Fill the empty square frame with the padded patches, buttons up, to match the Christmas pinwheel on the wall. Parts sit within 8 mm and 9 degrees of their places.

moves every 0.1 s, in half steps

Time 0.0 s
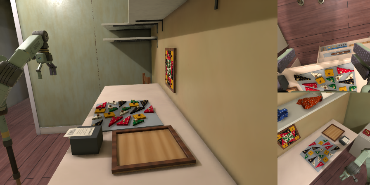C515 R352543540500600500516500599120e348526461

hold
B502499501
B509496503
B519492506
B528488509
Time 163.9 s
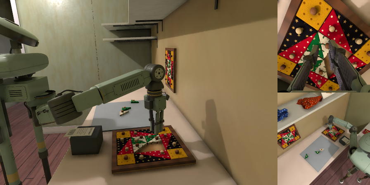C515 R513589439501600500566500425024e432551403

R472486573500502500500
R464494588501502502500
R462498595501502502500
R461500598
R460500596500502500500
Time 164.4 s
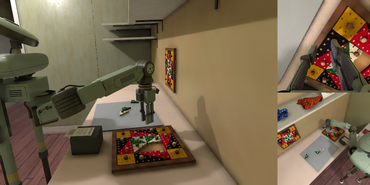C515 R503587463500600500565500424032e434547407

R461500598
R461500600502502499500
R461500600502502501500
R462500595501502502500
R462500595501502502500
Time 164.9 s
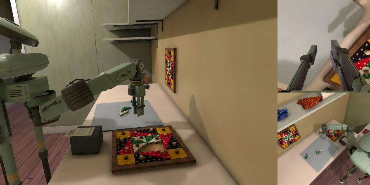C515 R492587489500600500564500423032e440543415

R461500600500502500500
R463500597
R462500595502502499500e537508553
R462498595e545522557
R461500598502502501500e539510566
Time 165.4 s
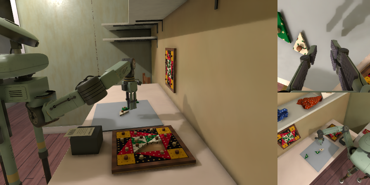C515 R482587515500600500562500422032e450542430

R460502596501502502500e530494570
R462502595500502500500
R465506592502502499500
R468510581502502499500e522508564
R474514560500502500500e526530553
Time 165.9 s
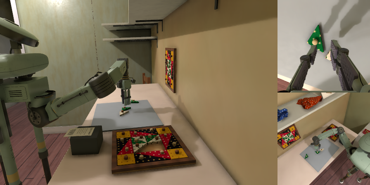C515 R472589539500600500561500421032e457541450

R484516543500502500500e520526538
R492512523
hold
hold
hold
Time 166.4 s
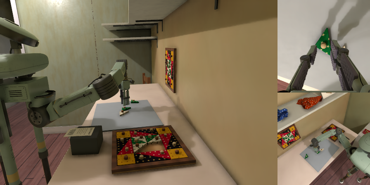C515 R471591543500600500560500420032e459545455

R498516501
R497530503500500500483
R499530502
R499520502
R498510501
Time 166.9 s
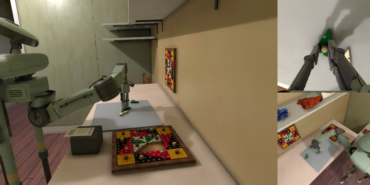C515 R470597544500600500560500420016e460547455

R500504500
hold
R500500500500500500493
hold
hold
hold
